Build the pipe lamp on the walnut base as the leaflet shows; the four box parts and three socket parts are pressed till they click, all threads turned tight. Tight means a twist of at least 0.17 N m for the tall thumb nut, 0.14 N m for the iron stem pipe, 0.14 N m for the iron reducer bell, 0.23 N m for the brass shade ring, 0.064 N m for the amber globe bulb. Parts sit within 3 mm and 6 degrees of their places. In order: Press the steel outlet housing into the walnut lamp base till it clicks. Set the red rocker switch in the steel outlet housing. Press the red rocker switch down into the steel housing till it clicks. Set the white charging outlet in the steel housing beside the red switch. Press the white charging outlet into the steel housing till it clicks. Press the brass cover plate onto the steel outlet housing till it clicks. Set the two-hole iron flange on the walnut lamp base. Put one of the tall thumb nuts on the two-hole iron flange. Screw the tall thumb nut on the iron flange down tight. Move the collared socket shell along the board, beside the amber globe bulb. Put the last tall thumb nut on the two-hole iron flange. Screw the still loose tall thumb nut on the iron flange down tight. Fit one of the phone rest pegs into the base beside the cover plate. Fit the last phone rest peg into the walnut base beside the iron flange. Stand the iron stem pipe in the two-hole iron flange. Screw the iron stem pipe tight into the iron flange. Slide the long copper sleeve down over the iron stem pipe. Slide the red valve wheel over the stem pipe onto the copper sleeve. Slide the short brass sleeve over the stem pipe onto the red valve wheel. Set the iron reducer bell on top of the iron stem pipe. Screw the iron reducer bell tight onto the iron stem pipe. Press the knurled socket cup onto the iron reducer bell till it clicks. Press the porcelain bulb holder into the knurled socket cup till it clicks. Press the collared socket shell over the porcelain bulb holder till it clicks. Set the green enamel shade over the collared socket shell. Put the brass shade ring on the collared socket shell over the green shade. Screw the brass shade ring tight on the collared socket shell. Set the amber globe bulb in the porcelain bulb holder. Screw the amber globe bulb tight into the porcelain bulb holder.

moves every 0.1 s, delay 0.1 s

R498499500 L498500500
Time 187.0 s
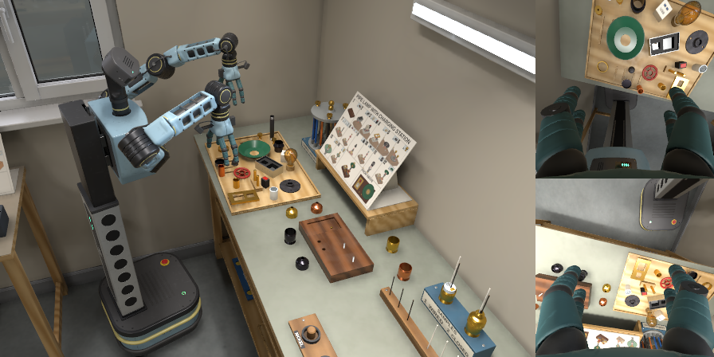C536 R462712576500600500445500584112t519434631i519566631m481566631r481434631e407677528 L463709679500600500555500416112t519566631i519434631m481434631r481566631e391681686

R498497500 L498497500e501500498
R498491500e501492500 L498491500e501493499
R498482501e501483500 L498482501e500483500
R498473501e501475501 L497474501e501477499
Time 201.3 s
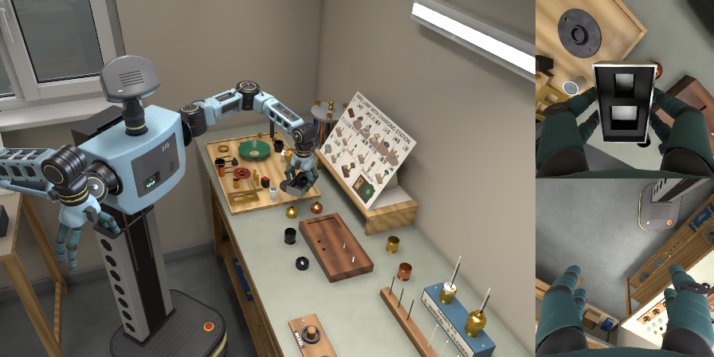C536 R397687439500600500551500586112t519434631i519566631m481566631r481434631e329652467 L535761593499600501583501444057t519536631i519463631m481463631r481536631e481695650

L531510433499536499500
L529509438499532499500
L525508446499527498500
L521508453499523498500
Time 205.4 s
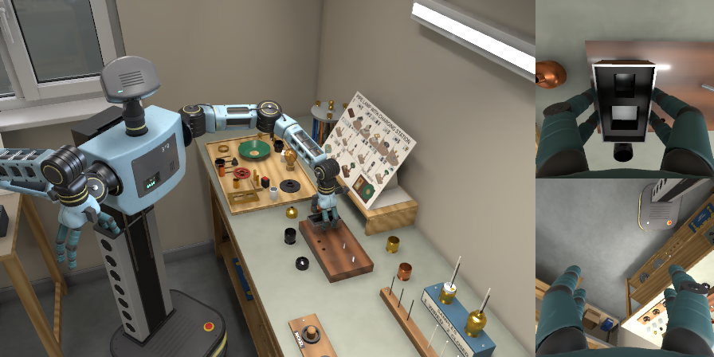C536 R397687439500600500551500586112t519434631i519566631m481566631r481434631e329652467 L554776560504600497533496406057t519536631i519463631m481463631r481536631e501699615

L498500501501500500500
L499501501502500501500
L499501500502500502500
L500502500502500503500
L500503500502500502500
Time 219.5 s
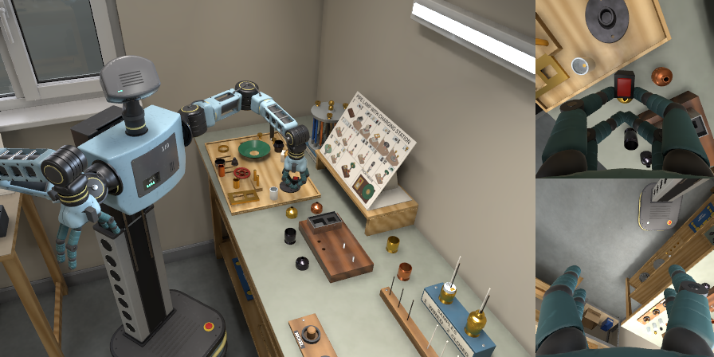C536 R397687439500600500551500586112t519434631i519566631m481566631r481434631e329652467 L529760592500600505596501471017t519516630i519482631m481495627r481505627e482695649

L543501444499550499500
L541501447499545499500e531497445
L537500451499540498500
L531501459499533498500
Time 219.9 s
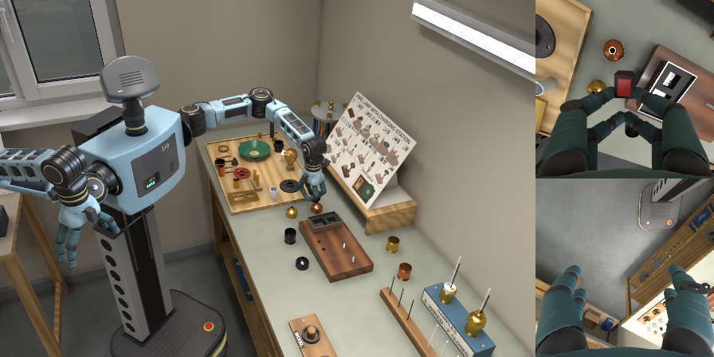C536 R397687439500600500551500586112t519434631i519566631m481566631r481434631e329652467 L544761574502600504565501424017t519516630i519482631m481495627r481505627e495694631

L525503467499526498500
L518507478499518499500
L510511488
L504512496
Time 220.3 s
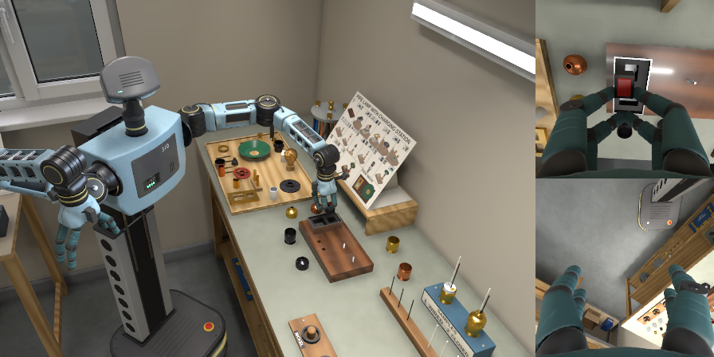C536 R397687439500600500551500586112t519434631i519566631m481566631r481434631e329653467 L553762561504600502537501407017t519516630i519482631m481495627r481505627e501695617

hold
L500503501500500499500
hold
L499500500500500499500
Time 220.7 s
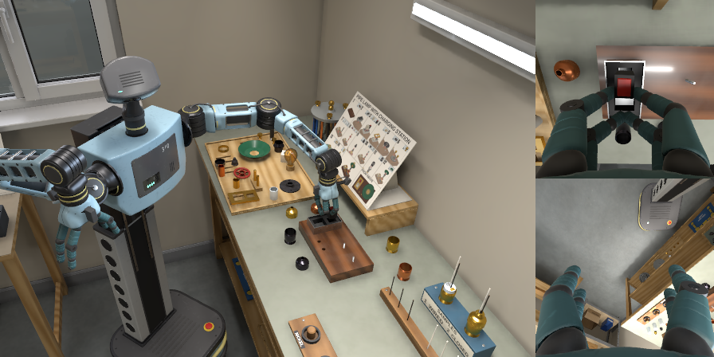C536 R397687439500600500551500586112t519434631i519566631m481566631r481434631e329653467 L554765560504600502533500406017t519516630i519482631m481495627r481505627e501696615

hold
L499499501
hold
hold
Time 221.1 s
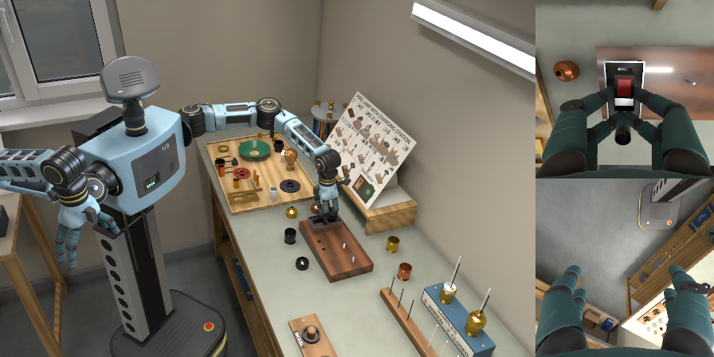C536 R397687439500600500551500586112t519434631i519566631m481566631r481434631e329653467 L554765560505600502533500406017t519516630i519482631m481495627r481505627e501696616

Lt500479490i500535480
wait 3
L498502501497499495500
L497504502495499490500
L495506503494498487500
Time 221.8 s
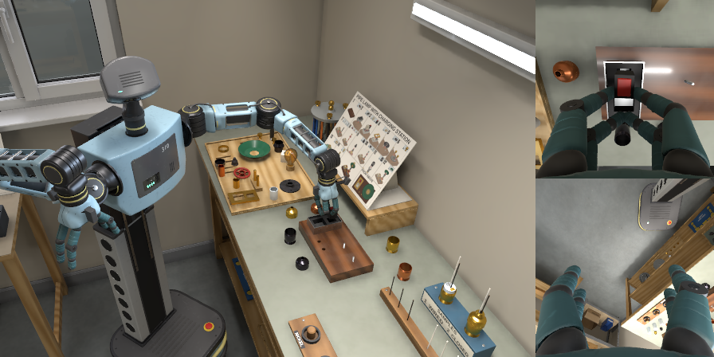C536 R397687439500600500551500586112t519434631i519566631m481566631r481434631e329653467 L554765560508600500534498406017t519516630i519482631m481495627r481505627e501696616

L495507503494499489500
L496507502496499493500
L498507501
hold
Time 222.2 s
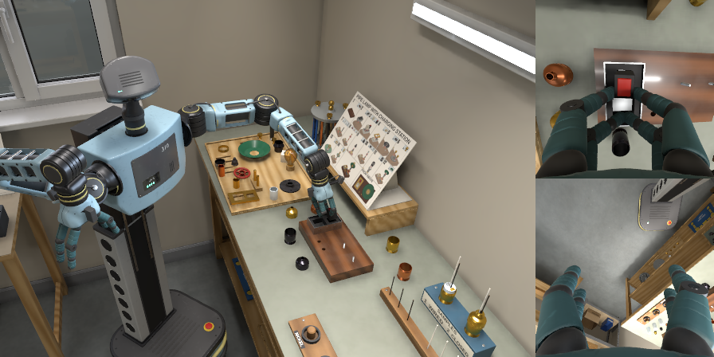C536 R397687439500600500551500586112t519434631i519566631m481566631r481434631e329653467 L553768561520598495534488407017t519516630i519482631m481495627r481505627e498697624

hold
hold
hold
hold
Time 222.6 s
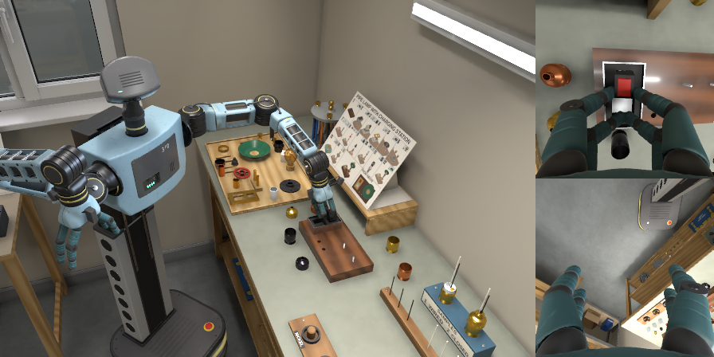C536 R397687439500600500551500586112t519434631i519566631m481566631r481434631e329653467 L553768561520598495534488407017t519516630i519482631m481495627r481505627e498697624

hold
hold
L499499501
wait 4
L499501500
L499502500
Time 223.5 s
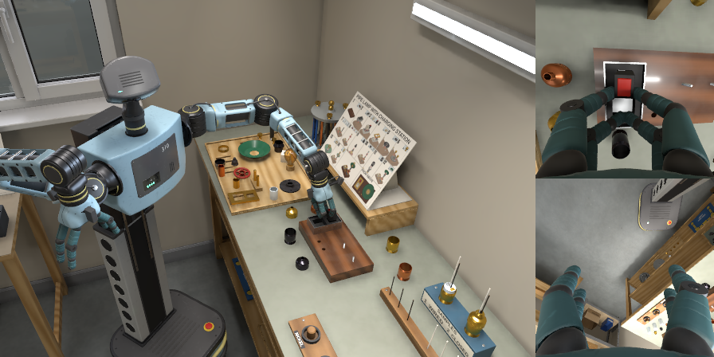C536 R397687439500600500551500586112t519434631i519566631m481566631r481434631e329653467 L553768561520598495534488407017t519516630i519482631m481495627r481505627e498697624

L499503500
L499503501
L498502501
L497501502
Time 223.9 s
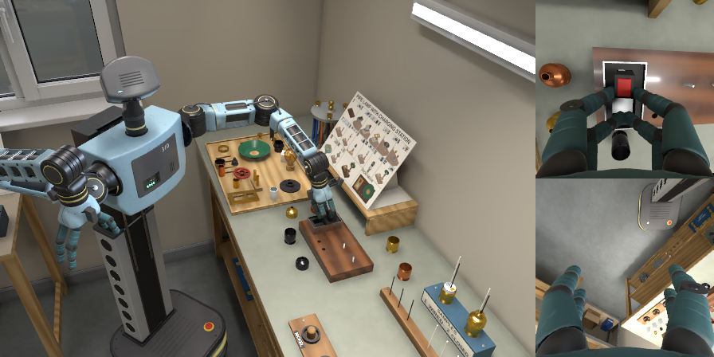C536 R397687439500600500551500586112t519434631i519566631m481566631r481434631e329653467 L553769561520598495534488407017t519516630i519482631m481495627r481505627e498697624

hold
hold
L499500501501500502500
L500500500502500504500
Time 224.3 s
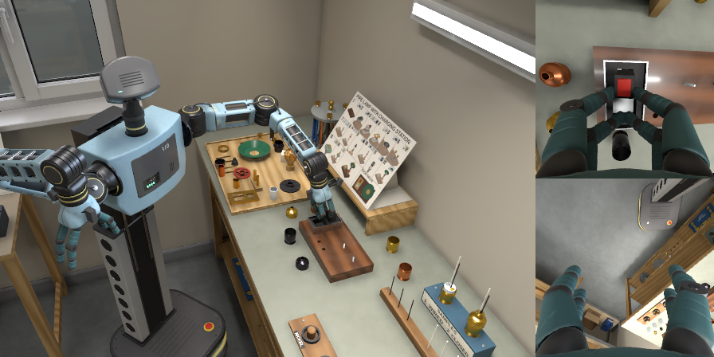C536 R397687439500600500551500586112t519434631i519566631m481566631r481434631e329653467 L553770561520598495534488407017t519516630i519482631m481495627r481505627e498697624

L502500499504500507500
L503501499506500509500
L504502498506500509500
L503503498505500508500
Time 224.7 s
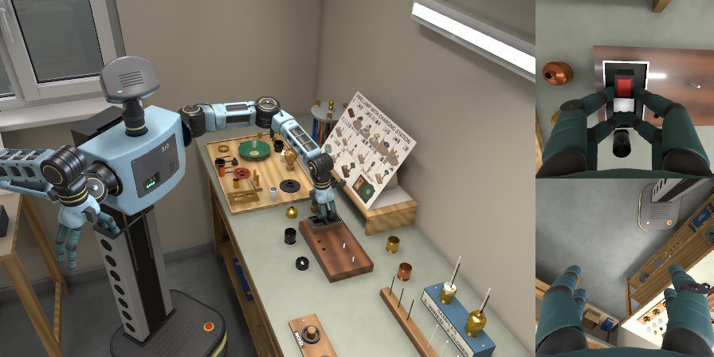C536 R397687439500600500551500586112t519434631i519566631m481566631r481434631e329653467 L554770560510599500535496406017t519516630i519482631m481495627r481505627e500698618

L501503499t500479491i500536479
L500504500
L500505501
L501507501
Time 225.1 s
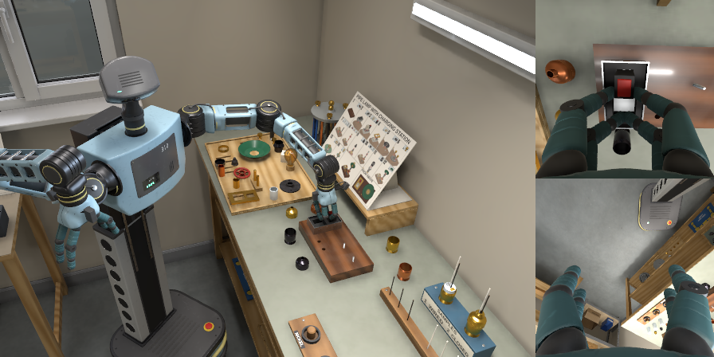C536 R397687439500600500551500586112t519434631i519566631m481566631r481434631e329653467 L554771560506600502535500406017t519516630i519482631m481495627r481505627e501698615

L501507501
L501500501
hold
hold
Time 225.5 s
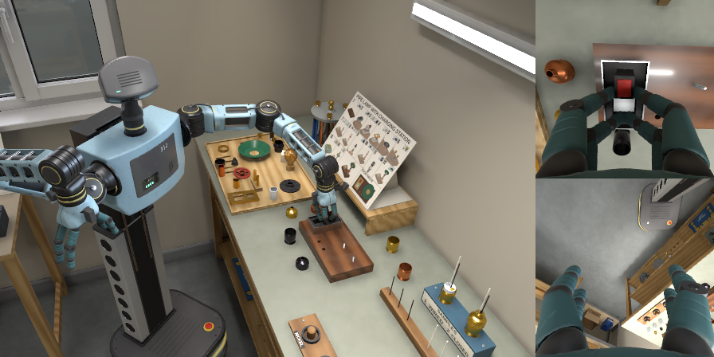C536 R397687439500600500551500586112t519434631i519566631m481566631r481434631e329653467 L554771560507600503535500406017t519516630i519482631m481495627r481505627e501698614

hold
hold
hold
L500500501500500500500
hold
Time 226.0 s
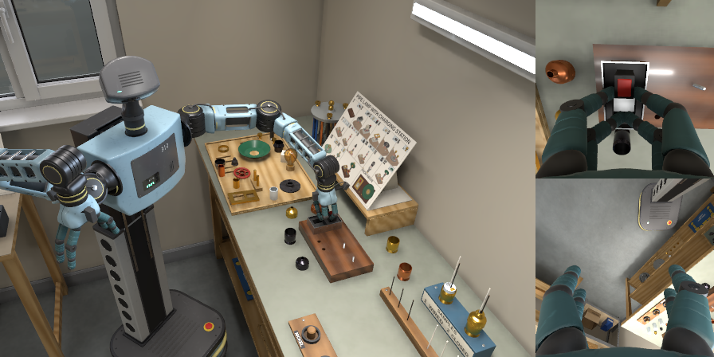C536 R397687439500600500551500586112t519434631i519566631m481566631r481434631e329653467 L554770560506600503535500406017t519516630i519483631m481495627r481505627e501698614

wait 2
Lt500483493i500530484m500518489r500482489
Lt500493498i500512496m500507497r500493497
L500501501t500501500i500499500m500499500r500501500
Lt500503500i500497500m500496500r500504500
Lt500505500i500496500m500494500r500506500
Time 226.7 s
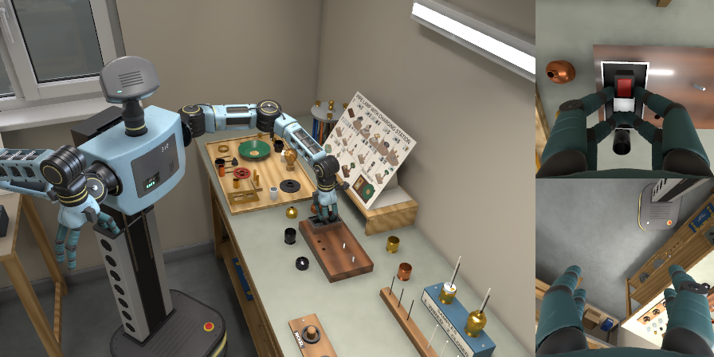C536 R397687439500600500551500586112t519434631i519566631m481566631r481434631e329653467 L554770560506600503535501406021t519517631i519481631m481493628r481507628e501698614

Lt500506500i500495500m500489502r500511502
L499500501m500488503r500512503
Lt500501500i500499500m500490503r500510503
Li500501500m500493502r500507502
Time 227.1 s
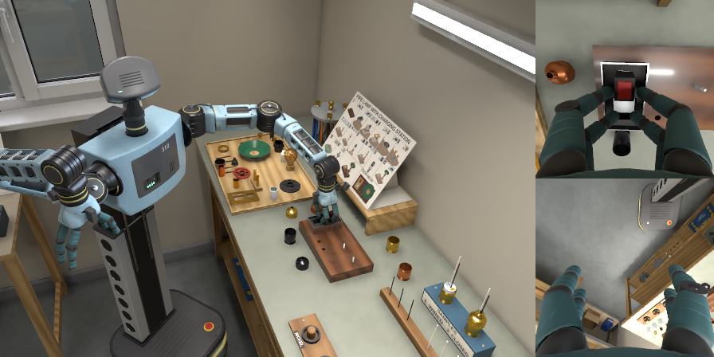C536 R397687439500600500551500586112t519434631i519566631m481566631r481434631e329653467 L554771560506600503535500406031t519523631i519476631m481482630r481518630e501698615

hold
hold
L500495501499500502500
L499490501498500503500
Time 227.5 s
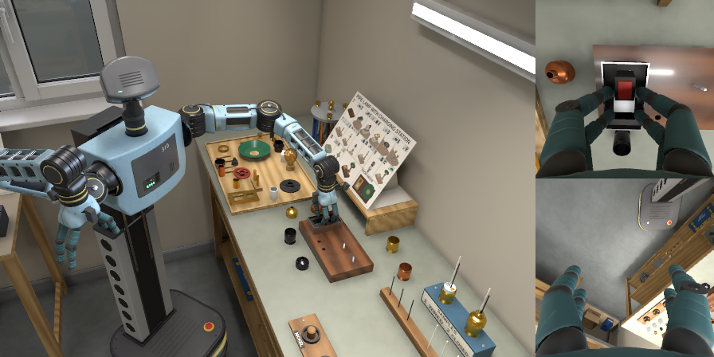C536 R397687439500600500551500586112t519434631i519566631m481566631r481434631e329653467 L554771560506600503535500406029t519522631i519477631m481478631r481522631e501698615

L500485501498500505500
L499484500498500505500
L499488500498500504500
hold
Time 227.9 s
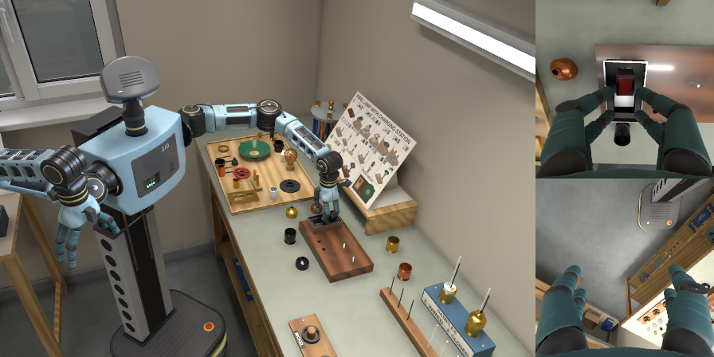C536 R397687439500600500551500586112t519434631i519566631m481566631r481434631e329653467 L554766560501600501535500406029t519522631i519477631m481478631r481522631e501697614

hold
hold
hold
L504500503502500496500
L507501504503500494500
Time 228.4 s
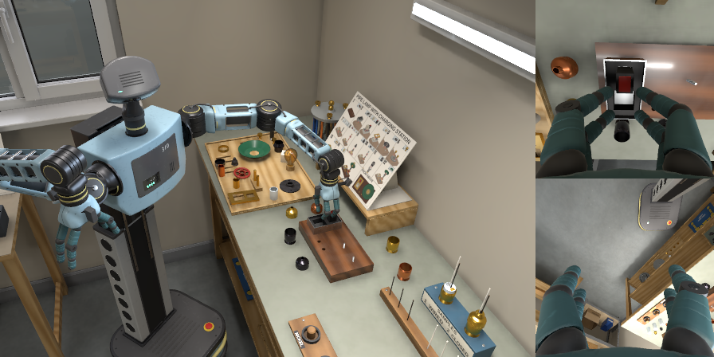C536 R397687439500600500551500586112t519434631i519566631m481566631r481434631e329653467 L554766560500600500535500406029t519522631i519477631m481478631r481522631e501697614

L507501504503500494500
hold
hold
hold
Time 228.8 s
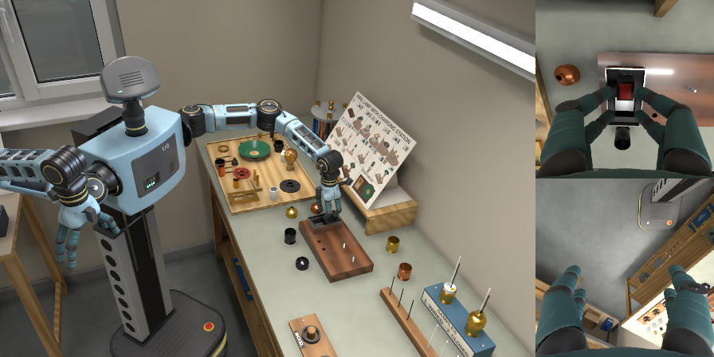C536 R397687439500600500551500586112t519434631i519566631m481566631r481434631e329653467 L556766561506600503535501406029t519522631i519477631m481478631r481522631e501697614

L499499501
hold
Lt500496500i500505500m500505500r500496500
hold
Li500505500r500495500
Lt500496500i500505500m500505500r500496500
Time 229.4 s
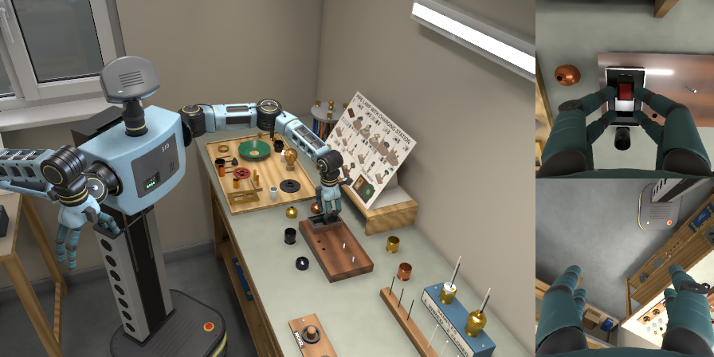C536 R397687439500600500551500586112t519434631i519566631m481566631r481434631e329653467 L556766561506600503535501406021t519519631i519482631m481482631r481519631e501697614

Li500505500m500505500r500496500
Lt500496500i500505500r500496500
Lt500496500i500505500m500505500r500496500
Lt500496500i500505500m500505500r500496500
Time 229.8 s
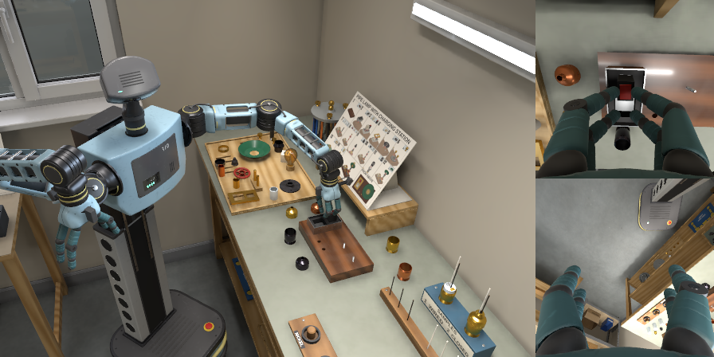C536 R397687439500600500551500586112t519434631i519566631m481566631r481434631e329653467 L556766561506600503535500406011t519515631i519487631m481487631r481514631e501697614

Lt500496500i500505500r500496500
Lt500501500i500500499m500505500r500496500
Li500500499m500505500r500496500
Lm500505500r500501500
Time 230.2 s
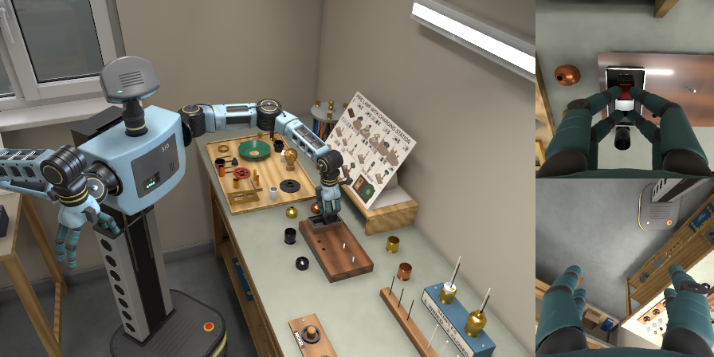C536 R397687439500600500551500586112t519434631i519566631m481566631r481434631e329653467 L556766561506600503535500406010t519514631i519488631m481492631r481510631e501697614

Lt500497500i500505499m500503499r500497499
Lt500494498i500510497m500506496r500493497
Lt500494498
L499502501t500495498m500505497
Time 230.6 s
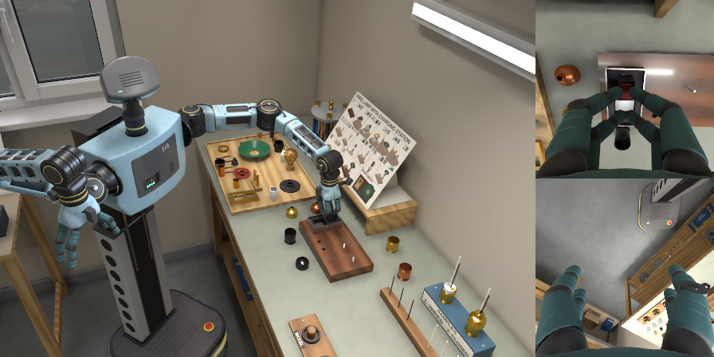C536 R397687439500600500551500586112t519434631i519566631m481566631r481434631e329653467 L556766561506600503535500406004t519512630i519491630m481495630r481508630e501697614

L499504501t500496499r500494497
L499505501t500496499i500505498m500507497r500493497
L499506501t500495498i500507497m500508496r500491496
L500507501t500494498i500508497m500509496r500490496
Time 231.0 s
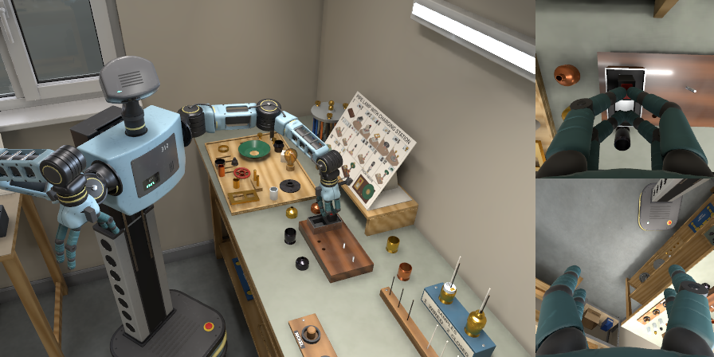C536 R397687439500600500551500586112t519434631i519566631m481566631r481434631e329653467 L556766561506600503535500406000t519510630i519494629m481495630r481507630e501697614

L500508501i500509496m500510495r500489495
L500509501t500493497i500510495m500512494r500488494
L499510501
L499508501t500492497i500511495m500513494r500487494
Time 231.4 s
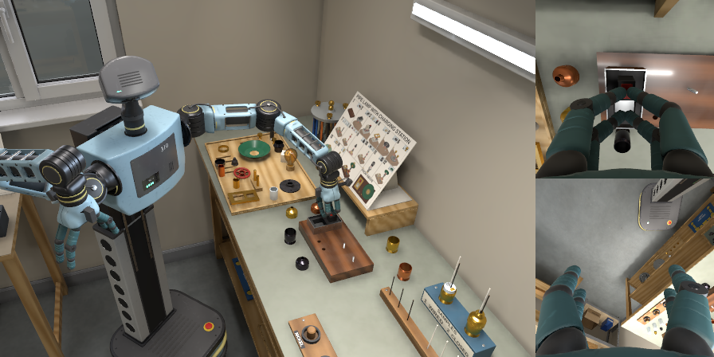C536 R397687439500600500551500586112t519434631i519566631m481566631r481434631e329653467 L557768561506600503535500406000t519510630i519494629m481495630r481507630e501697614

L499508501
L499509501
L499511501
L499512501
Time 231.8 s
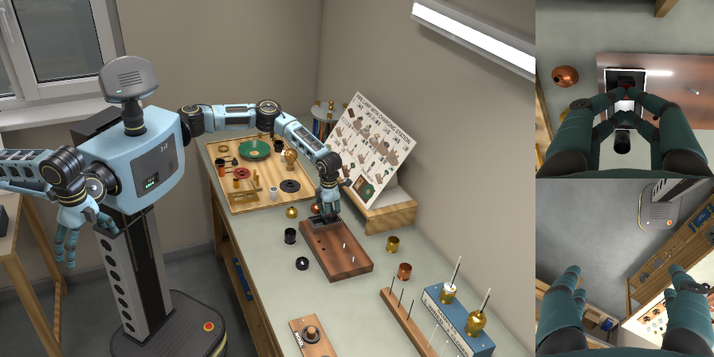C536 R396687439500600500551500586112t519434631i519566631m481566631r481434631e329652467 L556768561507600503535500406000t519510630i519494629m481496630r481507630e501698614

L499514501
L499515501
L499516501
L502502501500500500500
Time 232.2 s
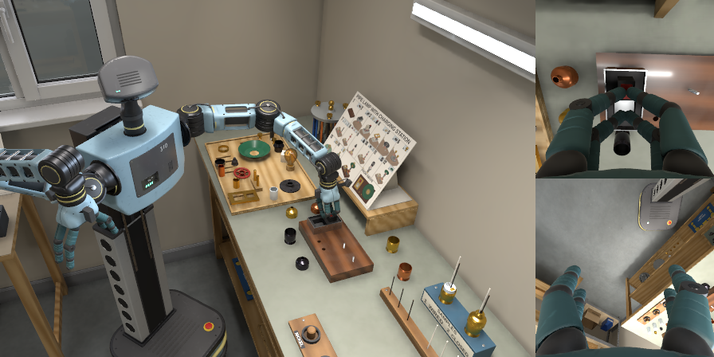C536 R396687439500600500551500586112t519434631i519566631m481566631r481434631e329652467 L556768561508600503535500406000t519510629i519494629m481496630r481507630e501698614

L501501501500500502500
L501501501500500502500
hold
hold
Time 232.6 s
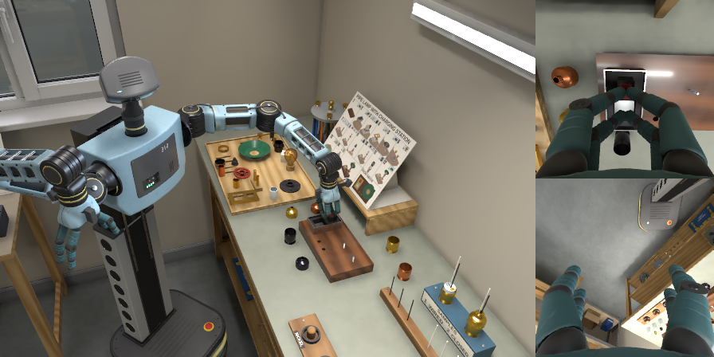C536 R397687439500600500551500586112t519434631i519566631m481566631r481434631e329653467 L557768561507600503535500406000t519509630i519494629m481496630r481507630e501698614

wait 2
L499503501
L498504501500500501500
L498506501
L499507501
L499509501
